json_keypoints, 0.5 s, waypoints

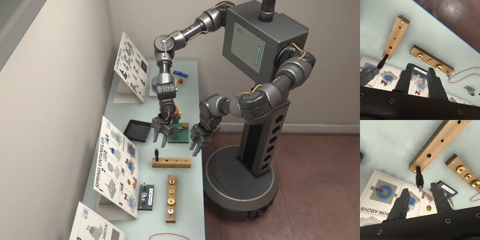R 616 -2 157, 31 11 -94, -34 94 0, 43. L 527 168 213, 34 -7 -94, 20 98 0, 30. Base. Camera 1102 979 1404, -37 -60 -71, -85 52 1
{"right": {"points": [578.1, -15.6, 270.4, 626.2, -31.5, 157.2, 605.2, 27.7, 157.4]}, "left": {"points": [486.5, 176.5, 326.2, 531.8, 192.3, 213.4, 521.9, 143.8, 213.5]}, "base": [0.0, 0.0, 0.000]}

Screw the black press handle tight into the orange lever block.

{"right": {"points": [599.4, -10.0, 211.5, 646.8, -20.9, 98.7, 629.1, 28.8, 98.8]}, "left": {"points": [486.7, 176.7, 326.1, 531.9, 192.4, 213.3, 522.0, 143.9, 213.4]}}
